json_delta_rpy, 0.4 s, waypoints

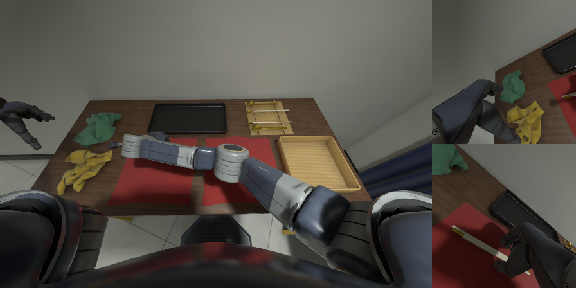R 452 272 35, 0 0 -100, 100 1 0, 34, tips 15 22 125, 21 72 126, 4 71 126, -12 69 122, -28 71 109. L 382 550 263, 0 0 -100, -96 -30 0, 96, tips 15 12 123, 21 -106 124, 4 -106 125, -13 -107 122, -28 -104 102. Base. Head 0 57. Camera 103 4 624, 54 0 -84, 0 -100 0

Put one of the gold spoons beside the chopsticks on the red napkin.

{"right": {"position": {"x": 1.9, "y": -3.1, "z": 29.7}, "rotation": {"roll": 0.1, "pitch": -0.1, "yaw": 0.5}, "grip": 0.31, "thumb": {"thumb_x": 0.1, "thumb_y": 1.4, "thumb_z": -0.4}, "index": {"index_x": 0.0, "index_y": -2.8, "index_z": -1.0}, "middle": {"middle_x": 0.0, "middle_y": -1.0, "middle_z": -0.1}, "ring": {"ring_x": 0.0, "ring_y": 0.1, "ring_z": 0.0}, "little": {"little_x": 0.1, "little_y": 0.2, "little_z": 0.0}}, "left": {"position": {"x": -0.6, "y": -0.1, "z": 0.4}, "rotation": {"roll": -0.2, "pitch": -0.1, "yaw": -0.7}}, "base": {"forward": 0.1, "left": 0.2, "turn_left": 0.0}}
